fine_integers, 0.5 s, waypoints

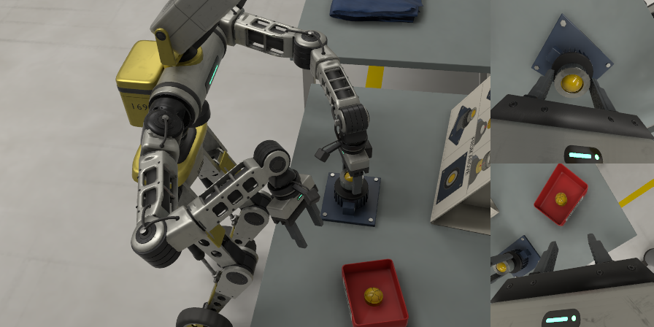R 419 -365 188, 36 -14 -92, -37 -93 0, 57. L 479 -112 86, 0 0 -100, -44 90 0, 67. Base. Camera 596 -1172 1315, -24 64 -73, 97 24 -11
41914,-36548,18805,29561,-5605,6004,5735,47926,-11159,8570,-7014,30618,62,6739,0,0,0

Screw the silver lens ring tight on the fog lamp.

41887,-36532,18734,29559,-5606,6006,5735,47998,-11141,8586,-21711,22700,-53,6739,-60,-6,3
